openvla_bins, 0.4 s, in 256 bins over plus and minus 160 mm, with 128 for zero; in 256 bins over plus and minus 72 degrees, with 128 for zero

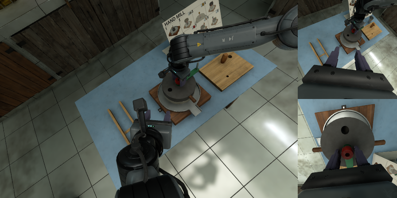R 155 -95 753, 18 40 90, -62 -67 42, 45. L 28 52 444, 21 -33 92, 98 5 -21, 50. Base. Camera 867, -18 -40 -90

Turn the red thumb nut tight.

128 128 128 126 122 116 2 128 128 128 128 128 128 134 128 128 128
